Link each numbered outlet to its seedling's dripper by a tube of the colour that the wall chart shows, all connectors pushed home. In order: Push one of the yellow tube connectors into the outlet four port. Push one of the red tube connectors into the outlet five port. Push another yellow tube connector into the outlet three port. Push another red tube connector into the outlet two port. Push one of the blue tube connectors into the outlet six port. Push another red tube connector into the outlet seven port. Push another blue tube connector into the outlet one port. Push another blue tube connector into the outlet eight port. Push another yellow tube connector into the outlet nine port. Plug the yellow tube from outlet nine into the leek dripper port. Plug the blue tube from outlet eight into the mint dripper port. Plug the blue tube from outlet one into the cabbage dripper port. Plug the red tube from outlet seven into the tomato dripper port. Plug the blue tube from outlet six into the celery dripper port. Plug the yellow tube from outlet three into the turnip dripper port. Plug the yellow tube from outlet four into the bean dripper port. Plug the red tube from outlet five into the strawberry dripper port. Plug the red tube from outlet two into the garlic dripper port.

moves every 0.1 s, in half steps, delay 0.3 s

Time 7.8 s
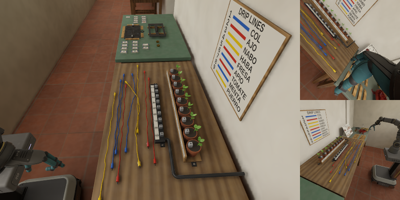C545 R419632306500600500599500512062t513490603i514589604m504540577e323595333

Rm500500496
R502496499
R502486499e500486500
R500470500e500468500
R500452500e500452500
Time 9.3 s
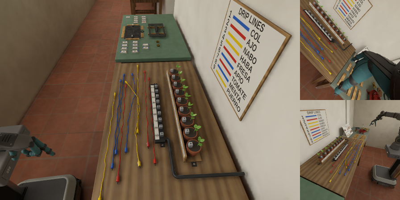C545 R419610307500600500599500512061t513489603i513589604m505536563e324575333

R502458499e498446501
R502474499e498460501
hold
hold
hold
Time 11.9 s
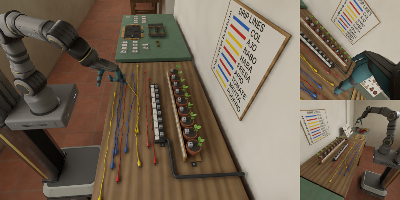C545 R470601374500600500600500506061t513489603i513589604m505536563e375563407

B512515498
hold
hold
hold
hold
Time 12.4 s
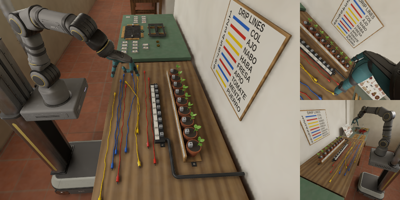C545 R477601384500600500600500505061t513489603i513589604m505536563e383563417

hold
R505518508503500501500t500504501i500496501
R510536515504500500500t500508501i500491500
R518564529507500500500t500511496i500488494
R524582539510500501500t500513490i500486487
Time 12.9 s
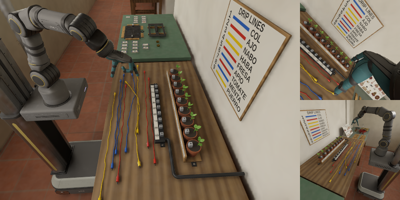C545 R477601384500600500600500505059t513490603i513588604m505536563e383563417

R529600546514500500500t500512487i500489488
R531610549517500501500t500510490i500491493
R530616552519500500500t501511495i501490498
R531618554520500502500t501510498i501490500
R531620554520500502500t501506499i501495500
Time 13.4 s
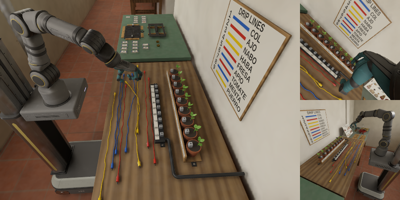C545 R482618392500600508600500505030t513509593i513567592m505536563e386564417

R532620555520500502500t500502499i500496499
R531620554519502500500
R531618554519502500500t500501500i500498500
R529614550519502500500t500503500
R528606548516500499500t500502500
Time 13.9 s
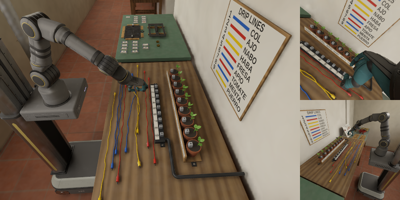C545 R488643404498597522600500505016t514518590i514558591m505536563e396567415

R524590542513500499500t500503499i501496499m500500499
R519570533509500499500t500501500i500500499
R513544520t500501500i500501500
hold
hold
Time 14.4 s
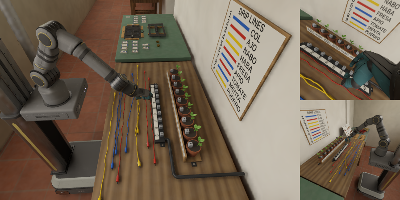C545 R494665414498594533600500505012t514521590i515555591m505536562e408574411

hold
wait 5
R493502481496500500500
R488506465491500501500
R481508455477500500500
R482508457465498501500
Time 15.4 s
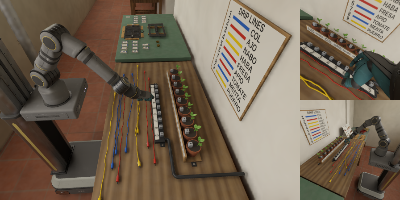C545 R495667416498594534600500505012t514522590i514557592m505536562e409576410

R484506463455498500500
R486506466453498501500
R486506471452498502500
R485508472452498502500
R485508472451498500500
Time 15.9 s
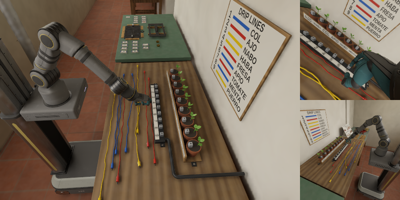C545 R491669407498599514600501505012t514522590i514557592m505536562e407573413

R486508471451498500500
R487508472451498500500
R489510474451498500500
R487512472451498500500
R489512471451500500500
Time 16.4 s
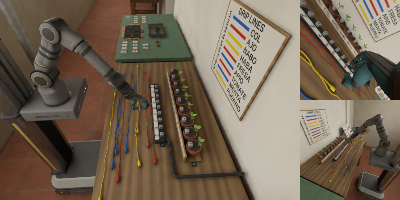C545 R488671399498598479600504506012t514522590i514557592m505536562e407572424

R488512470451500500500
R488514470451498500500
R489518467451498500500
R488524465452498499500
R491530468460500499500e524570565
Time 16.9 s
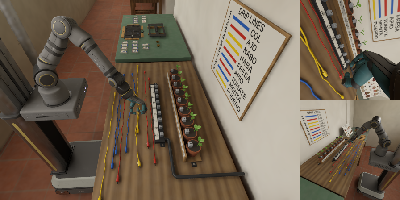C545 R485673392498584447600506505012t514522590i514557592m505536562e410579444

R494534471471500499500e526560541
R496528479484500501500e521540518
Re513522509
R500506496
hold
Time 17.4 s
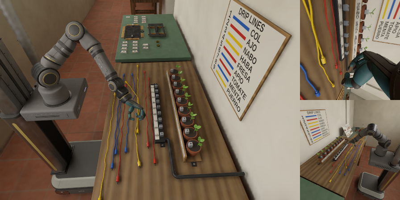C545 R483678385499566425600507504012t514522590i514557592m505536562e414592456

hold
R501518502500502500500
R500536504
R501558509500504500500
R499572510500506500500
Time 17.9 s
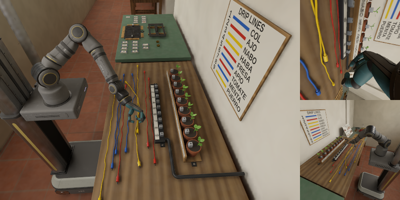C545 R483679385499564424600507504012t514522590i514557592m505536562e415593457

R498576508
R498572508500504500500
R499556503
R501542502
R513522499
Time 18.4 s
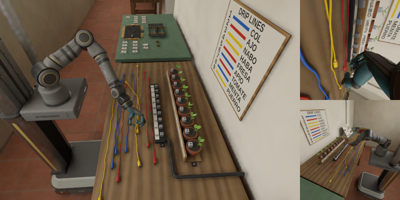C545 R483692386496564423600507501012t514522590i514557592m505536562e420605461

R528510499
R537502498
R537500498
R521502499
R504504500
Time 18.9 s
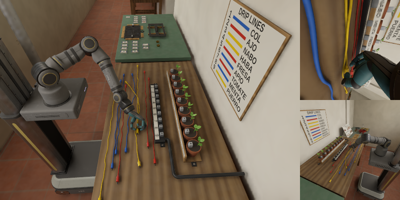C545 R486699387495564423600507500012t514522590i514557592m505536562e422612461

R494508499
R492510498
R494510499
hold
hold
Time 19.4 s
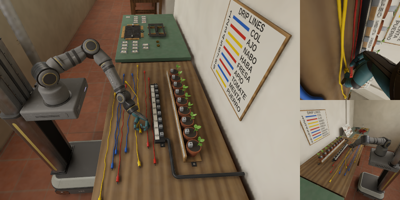C545 R489700387496564423600507501012t514522590i514557592m505536562e422614461

Ri500499500
hold
Ri500498500
hold
Rt501505500i501495500
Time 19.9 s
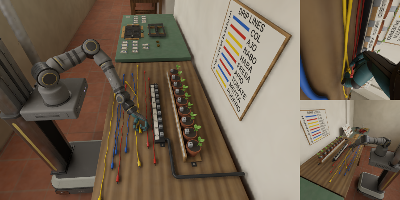C545 R488701387496564423600507501013t514522590i514558592m505536562e422614461

hold
R499504498i501494499
Ri501494499
Ri501495500
Rt500501500i501495500
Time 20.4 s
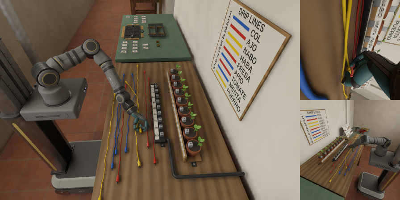C545 R488701387496564423600507501008t515525590i514555592m505536562e422614461

Rt500502500i501495500
Rt500498500i500499500
Rt500500499i500498499
Rt500503498i501496497m500500498
Rt500505498i501494497m500500497
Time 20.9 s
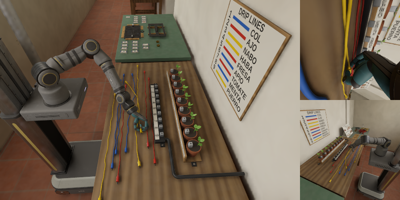C545 R488701387496564423600507501004t515527591i515551592m505536562e422614461

hold
Rt500505498m500500497
hold
Ri501494498m500500497
hold
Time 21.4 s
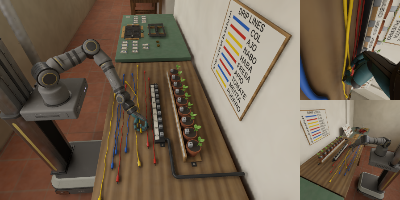C545 R488701387496564423600507501003t515527589i515550591m505536559e422614461

Rm500500497
hold
R499500498t501506498i502493497m500501498
R499484498t501509496i502490495
R499462498503500501500t501510496i502489495m500501499
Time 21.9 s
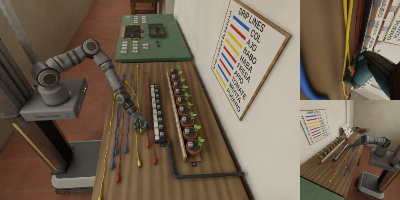C545 R488701387496564423600507501003t515528589i515550591m505536554e422614461

R503434501512500500500t501509497i501490495
R505416504525500498500t500505498i500493497
R509412511537502498500t501504499i500495497
R512416519544502498500
R516424525545502500500t501506497i502494496
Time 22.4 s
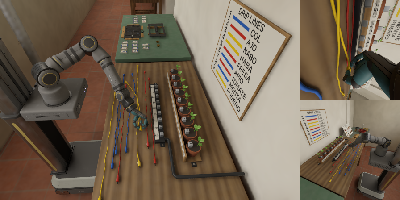C545 R488692387496568427600507501003t515528590i515549592m505538553e421603458

R519430530548500501500t500507497i501493496
R521438537548500501500t500508496i501492495
R522446538549500500500t501509496i502491495
R522456543549500500500t501510495i502490494e478464438
R524462546548502498500t501511495i502489494e485476446
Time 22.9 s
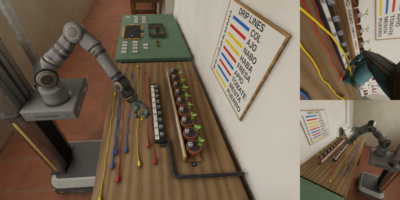C545 R491677394496588453600506502003t515528590i515549592m505538553e415582440

R525470551548502498500t501511495i501488493
R526476552549500500500t501510496i501489494
R525482551549500500500t501511495i500488493
R525486551549500500500t502511495
R524490553549502500500
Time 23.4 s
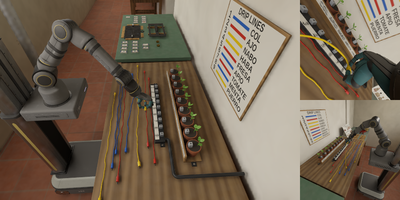C545 R496670405496599486600505503002t515528590i516549592m505538553e412576428

R524494553547500499500
R525498555548500498500
R525502555548500498500
R524504558549502500500
R527504558549502500500
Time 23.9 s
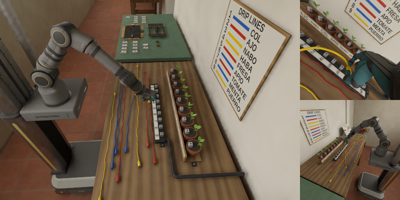C545 R501668417496598520600503505002t515528590i519548592m505538553e414578421

R528508560549502500500
R529514562548500498500
R534524561548500498500
R537536559547502499500e546564483
R538558549537502498500
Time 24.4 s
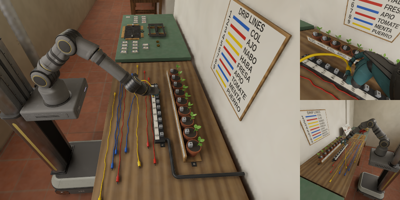C545 R507669431496585553600502504002t515528590i519548592m505538553e420585415

R533576538523502500500t504511495i499488492
R523578521512500500500
R511566510
R504540502i502489493
R500520500t500509496i501493496m500500499
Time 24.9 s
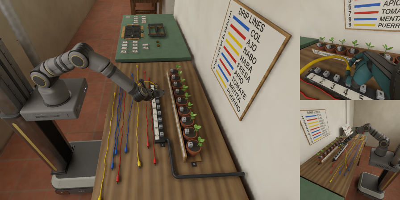C545 R514680442497570571600501504003t516528591i516548592m505538553e430599412

Rt499506498i501496498
hold
Ri501495497
hold
hold
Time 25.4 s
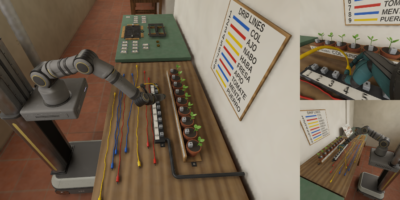C545 R515686442497570572600500504003t517528591i515548592m505538552e431604412

hold
hold
hold
hold
hold
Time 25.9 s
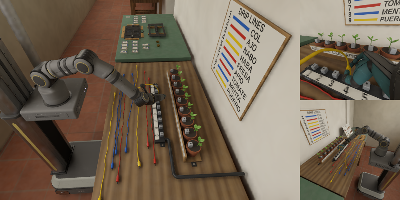C545 R514686442497570572600500504003t517528591i515548592m505538552e431603412

hold
hold
Rt499505497
R499502498506500494500
R498506497513500483500
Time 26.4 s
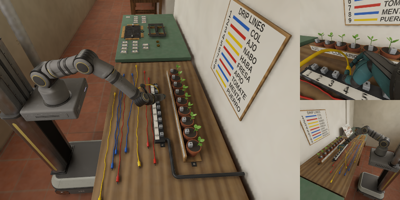C545 R514686442497570572600500504003t517528591i515548592m505538552e431603412

R497510495517500478500
R498512497
R499512498
R499512498
R500510500
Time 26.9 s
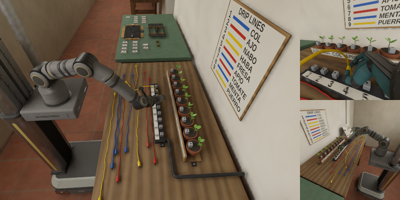C545 R514687442503564577599490504003t516527590i515548592m505538552e432606407

hold
R500504500t499507497i501494497
Rt499508497i501493497
Rt499509496i502492496
Rt499511495i502491495
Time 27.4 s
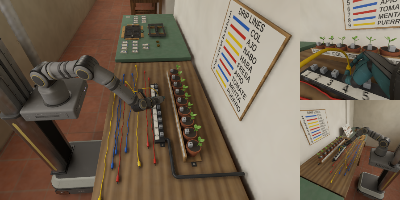C545 R514688442504564577599490504003t517527590i515548591m505538552e432608407

Rt499512494i502490494
Ri501489494
hold
hold
hold
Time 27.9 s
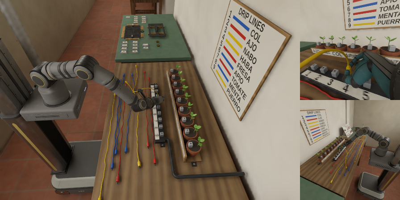C545 R514688442503564577599490504003t517527590i517548592m505538552e432608407

hold
hold
hold
R504506500499502503500
R504510500497502507500t501518490i499486490m500500501
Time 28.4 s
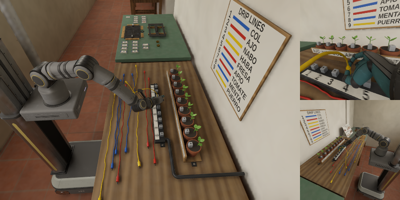C545 R514689442503564577599490504003t516527590i520547591m505538552e432608407

R504512500495500508500t502520488i500485488
R504514502493500504500t502521488
R500514500493502497500
R497514499495506492500t501520488
R495514496502510492500
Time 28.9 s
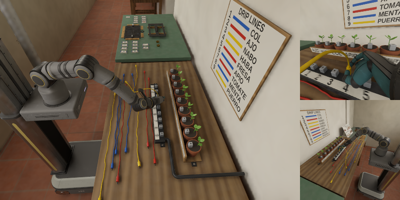C545 R515689442502565576600493504003t517527590i516548591m505538553e432608408

R497514495510510496500
R497516495510510505500
R498516497507510512500
R498516497500512514500t498518489i504483489
R499516498494512513500
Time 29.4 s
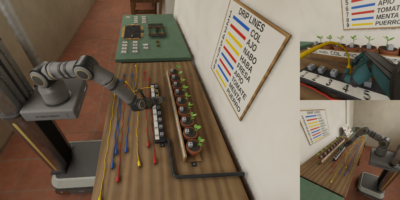C545 R515690442509563577599488498001t520529590i515548591m505538553e432608406

R497516499488512507500
R497516499487510501500
R496518500492510495500
R494518499499510494500t496517490i504482488
R496518498502510496500t497517490
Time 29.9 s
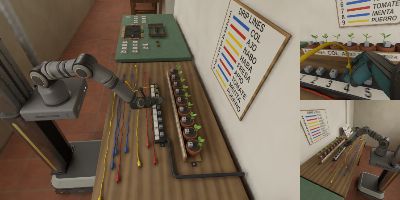C545 R515690442512566574599493490001t520529589i515548591m505538553e431605407

R496518498504510502500
hold
hold
hold
hold
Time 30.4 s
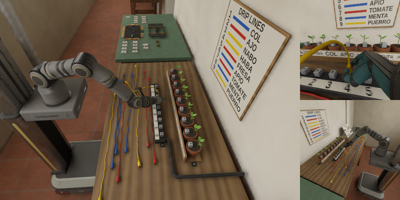C545 R515690442518565573598490484001t520530589i516548591m505538553e431605407

hold
hold
hold
hold
hold
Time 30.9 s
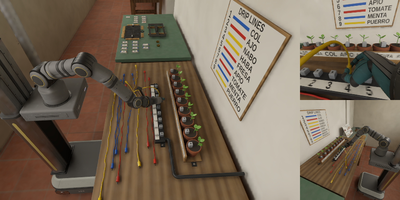C545 R515690442519565574598491484001t520530589i516548591m505538553e431605407

hold
R496518498497498502500
R496518498494494499500
R494518499493490493500
R494518499495488489500
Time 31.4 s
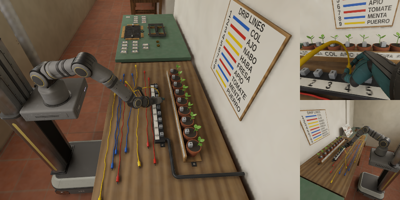C545 R515690442518565573598491484001t520530589i516548591m505538553e431605407

R494518499503488489500
R495518496508488490500
R497518495512488497500
R499518494514486503500
R500514496512486511500
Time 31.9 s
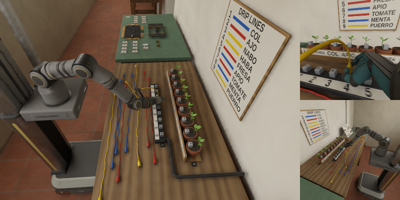C545 R515691442518565574598483491000t521530589i516548591m505538553e431607406

R500512496505488516500
R501512497496488517500
R502512499490490514500
R499512498490492504500
R498512497495496496500
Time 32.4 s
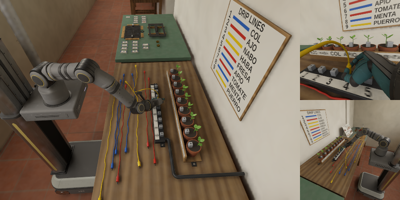C545 R514692442508561579599488500001t520530589i515548591m505538553e433611406

R498512497499498494500
hold
hold
hold
R498506497t499513493i503486492
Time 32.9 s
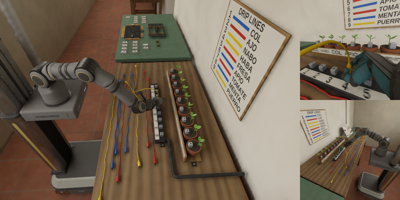C545 R515692442506564577599486504001t521530589i515548591m505538553e433611406

R498502497t499505498i501495498
R498500497t500499500i500501500
Rt500499500
Rt500498500i500501500
Rt500498500i500502500
Rt498494500i499506500m500500501
R500500500t495493501i499507499m500499505
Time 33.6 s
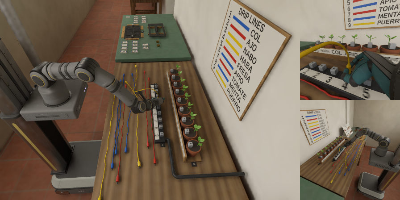C545 R514691442505564577599487504003t521528590i515550592m505538553e433610406

Rt495496501i499505500m500500505
Rt496499500i500502500m500500505
R498500501m500500505
Rt498500500
hold
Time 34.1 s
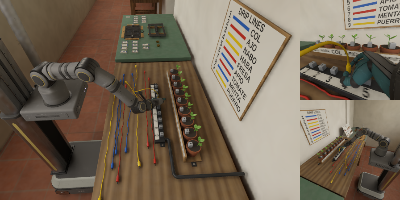C545 R514692441505564577599487504013t517522591i514557591m505537558e433610406

hold
R498484482t499497500i499503500
R495464465t499491500i499508500
R488432458491500501500t498488502i498513501
R478410462481500500500t499490501
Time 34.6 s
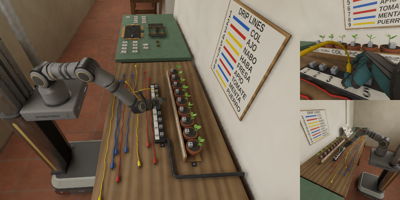C545 R514691441505564577599487504013t514521590i514558591m505537562e432610406

R476400465468500501500t499494501
R474406462459500502500i500502500
R480416456454500503500
R483428447452500502500
R487438442452500502500
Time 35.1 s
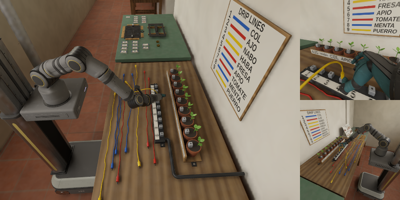C545 R510675433505574567599488505032t513509592i512570592m505537562e425593408

R488444439450500503500
R489452438450500503500
R489458438449500501500
R488468436451502500500
R487474435452502502500
